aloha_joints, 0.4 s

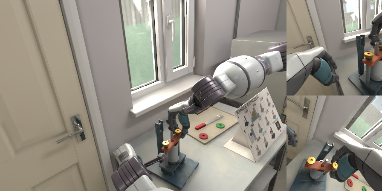R joints 74 57 -69 113 29 -89 93, 694 -325 176, 2 -2 -100, 77 -63 3, 25, tips 22 37 153, 34 81 155, 10 83 155. L joints 67 13 -53 70 63 -37 1, 833 -164 116, 0 -48 -88, -79 54 -30, 20, tips 22 -38 153, 30 -78 154, 6 -78 155. Torso joints 491. Base. Camera 575 329 663, 34 -84 -42, -94 -33 -9
[1.164, 0.228, -0.926, 1.225, 1.104, -0.648, 0.012, 0.16, 0.022, -0.038, 0.153, 0.030, -0.078, 0.154, 0.006, -0.078, 0.155, 1.297, 0.995, -1.204, 1.971, 0.512, -1.561, 1.626, 0.21, 0.022, 0.037, 0.153, 0.034, 0.081, 0.155, 0.010, 0.083, 0.155, 0.491, 0.000, 0.000, 0.000]

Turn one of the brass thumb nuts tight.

[1.165, 0.228, -0.926, 1.223, 1.105, -0.648, 0.011, 0.16, 0.022, -0.038, 0.153, 0.030, -0.078, 0.154, 0.005, -0.078, 0.154, 1.291, 1.021, -1.188, 1.944, 0.528, -1.522, 1.593, 0.20, 0.021, 0.036, 0.153, 0.034, 0.081, 0.155, 0.009, 0.081, 0.154, 0.491, 0.000, 0.000, 0.000]
